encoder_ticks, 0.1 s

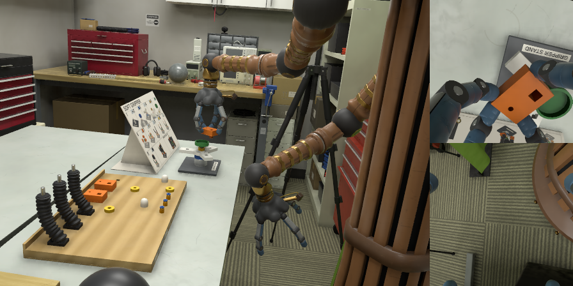R joints 4 36 -106 79 34 -103 -6, 361 16 620, 5 -52 -85, -13 84 -52, 195, tips 0 -110 179, 109 0 179, 0 109 179, -109 0 179. L joints -41 68 81 59 -66 -86 4, 830 82 897, 0 -1 -100, -93 -36 0, 56, tips 0 61 179, 17 0 179, 0 -15 178, -42 0 178. Torso joints 415. Base. Camera -601 907 1311, 82 -50 -28, -50 -86 7
2098,2455,842,2949,2440,874,1980,195,0,-110,179,109,0,179,0,109,179,-109,0,179,1584,2817,2965,2719,1301,1068,2097,56,0,61,179,17,0,179,0,-15,178,-42,0,178,415,0,0,2048

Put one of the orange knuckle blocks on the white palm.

2098,2455,842,2949,2440,874,1980,195,0,-110,179,109,0,179,0,109,179,-109,0,179,1585,2814,2965,2714,1303,1072,2099,41,0,45,175,-5,0,165,0,5,166,-21,-1,170,415,0,0,2048
